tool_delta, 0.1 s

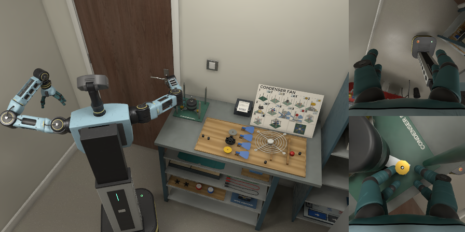R -11 1420 1611, 25 91 -34, -82 0 -58, 33, tips 18 -26 131, 19 22 131, -19 23 131, -19 -22 131. L -819 1144 1363, 0 100 0, 98 0 18, 112, tips 19 66 131, 19 -66 131, -19 -66 131, -19 66 131. Base. Camera 1457, -2 69 73, 100 4 0

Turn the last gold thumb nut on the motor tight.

R500493500499500500495t501505500i500500500m500500500r500500500 L498500499500500500500r500500500 B500500500
